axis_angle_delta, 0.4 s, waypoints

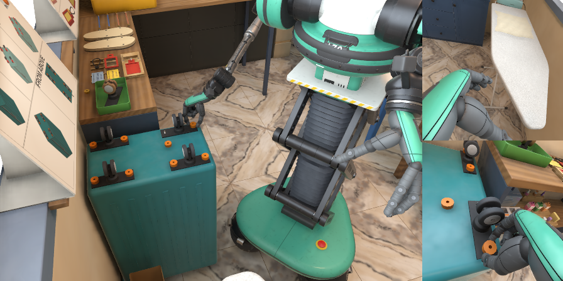R 198 -436 734, 24 8 -97, 33 -95 0, 12, tips 15 27 124, 15 64 125, 6 43 74, -9 40 66, -21 39 59. L 484 212 1109, 59 -40 -70, -36 -91 21, 96, tips 15 12 123, 21 -106 124, 4 -106 125, -13 -107 122, -28 -104 102. Base. Camera 944 231 1568, -58 -45 -68, -60 80 -2

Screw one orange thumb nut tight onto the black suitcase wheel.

right position: 0.0 -0.2 0.0; rotation: 0.00 -0.01 -1.00 27.6; gripper: 0.0; thumb: 0.1 1.4 -0.4; index: 0.2 -1.2 -0.4; middle: 0.0 0.0 -0.3; ring: 0.0 0.0 -0.3; little: 0.0 0.0 -0.3
left position: 0.0 -0.1 0.0
base: 0.0 0.0 0.0
